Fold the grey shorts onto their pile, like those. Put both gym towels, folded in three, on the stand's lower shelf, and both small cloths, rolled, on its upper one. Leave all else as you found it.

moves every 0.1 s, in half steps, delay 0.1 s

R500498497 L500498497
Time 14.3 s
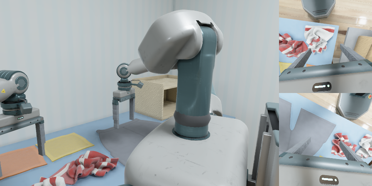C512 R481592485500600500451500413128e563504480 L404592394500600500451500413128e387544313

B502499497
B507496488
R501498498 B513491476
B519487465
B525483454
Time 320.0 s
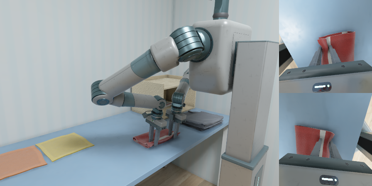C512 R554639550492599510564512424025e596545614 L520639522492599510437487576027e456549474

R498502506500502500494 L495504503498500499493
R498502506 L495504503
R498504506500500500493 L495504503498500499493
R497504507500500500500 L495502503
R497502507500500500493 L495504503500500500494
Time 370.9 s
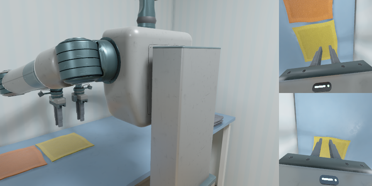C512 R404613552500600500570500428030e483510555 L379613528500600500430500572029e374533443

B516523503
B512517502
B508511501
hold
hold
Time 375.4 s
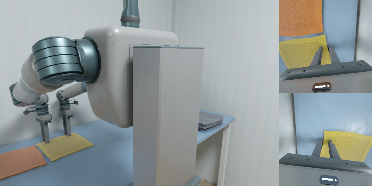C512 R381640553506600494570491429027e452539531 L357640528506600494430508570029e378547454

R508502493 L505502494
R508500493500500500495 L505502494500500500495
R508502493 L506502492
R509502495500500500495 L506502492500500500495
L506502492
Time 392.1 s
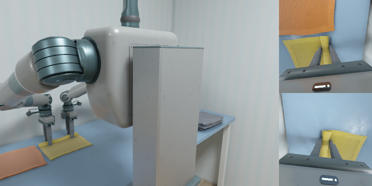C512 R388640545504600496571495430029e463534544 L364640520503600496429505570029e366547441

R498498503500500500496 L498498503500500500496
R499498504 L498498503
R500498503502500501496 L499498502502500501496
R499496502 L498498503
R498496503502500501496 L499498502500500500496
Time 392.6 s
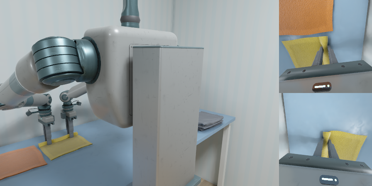C512 R388640546503600496571495430021e462534544 L363640521503600496429505570021e367547442

R498498503 L498498503500500500500
R498498503
hold
L498496499
hold
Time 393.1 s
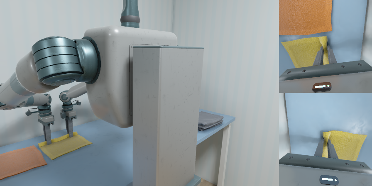C512 R387639547503600497571495430017e462534543 L363640522503600496429505570017e368547443

hold
L501498498
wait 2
R503498500500500500496 L502498497502500501497
R504496498502500501493 L502496497502500501493
hold
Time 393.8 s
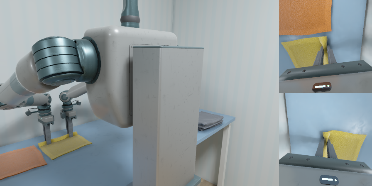C512 R387639547503600497571495430010e462534543 L362639522503600497429505570013e368547443

L502496497502500501500
R501496498500500503500
hold
hold
hold
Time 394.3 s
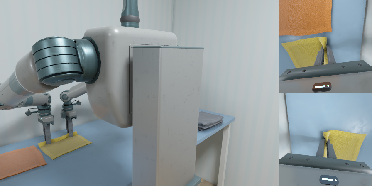C512 R387639547502600497571497430010e463534544 L362639522503600497429504571013e367547442

R504498498
hold
hold
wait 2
R501494498509500507500 L502494497508500509500
R503490500516500515500e515474522 L504490495515500517500
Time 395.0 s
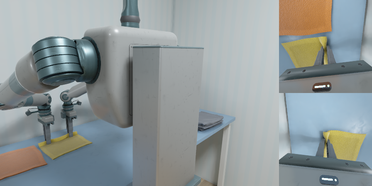C512 R387639547502600497571497430010e463534545 L362639522502600497429504571013e367547442

R504486498522500520500 L504486495523500523500
R504484495524500524500 L504484495524500524500e467492455
R505486494524500524500 L504486495525500523500
R505488494524500524500 L505486497525500523500
R505488494524500524500 L507488495525500523500
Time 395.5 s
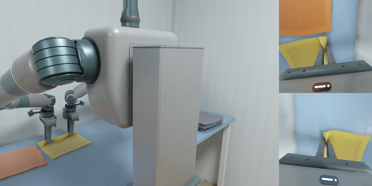C512 R387637547487598514570519431010e468527550 L363637521486598513430481569013e360546433

R505490494523500523500 L507488495524500524500
R505490494523500523500 L507490495524500524500
R505488494524500524500 L507490495524500524500
R505488494524500524500 L505490497524500524500
R505488494523500523500 L505490497524502522500
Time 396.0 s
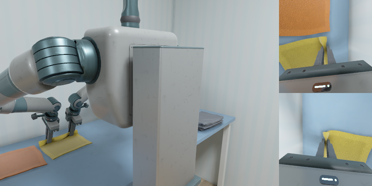C512 R388635546471591530564542436010e471524553 L364635521470591529436458564013e357547425

R504492495516500518500 L505490497516502515500
hold
R501496498
L500498500502500501500
hold
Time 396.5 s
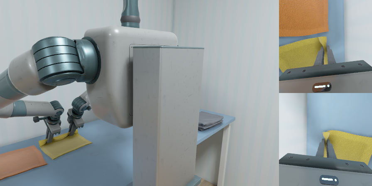C512 R389634545462585538560553440010e474527554 L364634520463585537440447560013e356550421

hold
hold
R504498498508500506500e495504496 L504498498507500508500
R504498498514500514500e502518497 L505498497514500514500
R504498495519500521500 L507498495519500521500
R507496495521500522500 L505496494521498522500
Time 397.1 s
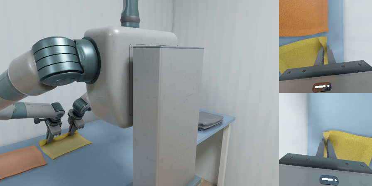C512 R389634545459581542557559443010e474528554 L364634520459581541443442558013e356551421

R507498495521500522500 L507496495522500520500
R505496494521500522500 L507496495522500520500e510530487
R505498494522500520500 L507498495522500520500
R506498492524500522500e512556489 L507498495521500522500
R506500492523500523500e523572487 L506500492521500522500
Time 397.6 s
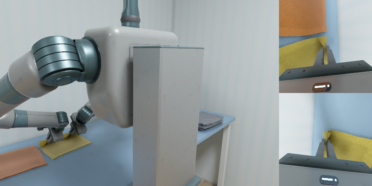C512 R390634545448567553547574453010e476536553 L365634519448567552452426547013e358558417

R508500493523500523500 L508500493523500523500
R508500493521500522500 L509500492523500523500
R508500493521500522500 L508500493521500522500
R505500494516500515500 L507500495516500515500
hold
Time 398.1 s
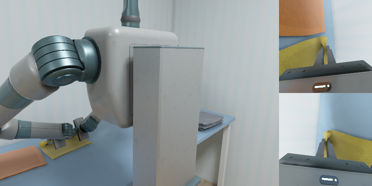C512 R391634543439549562535587465010e479548550 L366634518438550561465413535013e362566414

hold
L501496498
hold
hold
R502498497503500505500 L502500497503500502500
R505500494507500508500e513528493 L504502495507500508500
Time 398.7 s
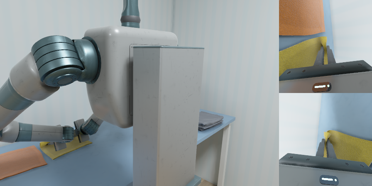C512 R391634543438546563533589468010e479551549 L367634518437546562467411533013e363568413

R509502492507500508500e520538491 L506504492507502508500
R511502493505500507500e523536493 L509502492507502508500
R512500492503500505500 L510500490
R510500490 L512500489
hold
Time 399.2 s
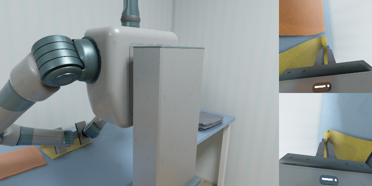C512 R392635542435541564529591471010e483557548 L368635516436541565471409529013e365570412

hold
hold
hold
R504496498498500499505 L501498498500500497503
R504494498497500495510 L502496497497500495507
R502492497495500493500 L502494497495500493500
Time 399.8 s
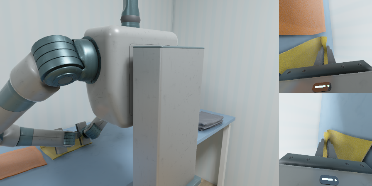C512 R393635541435541564529591471015e483558548 L368635516436541565471409529013e365571412

R504494495495500493500 L505494497494500495500
R506496492495500496500 L508494493495500496500
R510496490497500498500 L510494490497500498500
R513496487 L513496487
R515496484498500499500 L514496486498500499500
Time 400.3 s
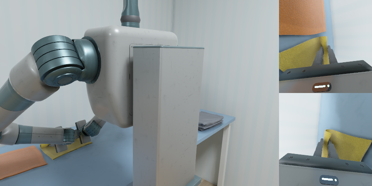C512 R394634540437545563532589468020e484556549 L369634515437545563468411532020e363569411

R515498484498500499500 L515496484
R517498485498500499503 L515496484498500499503e499498502
R515498484 L515498484
R515496484 L514498486498500499497
L512498489
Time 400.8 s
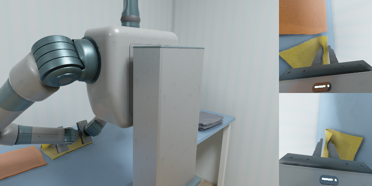C512 R397634537437547562533588467023e485556549 L372634512438547563467412533023e363569410

hold
R504498498
hold
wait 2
L501498498500500500503
hold
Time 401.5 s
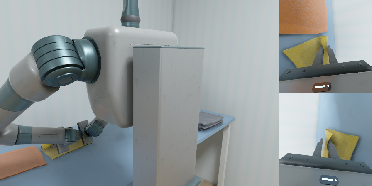C512 R398634536437547562533588467023e485557549 L373634511438547563467412534020e363570410

hold
L501498498500500500497
R500498500500500500494 L500498500502500501494
R495500503505500504500 L496500505506498505500
R491502508508500506500 L493502509510498510497
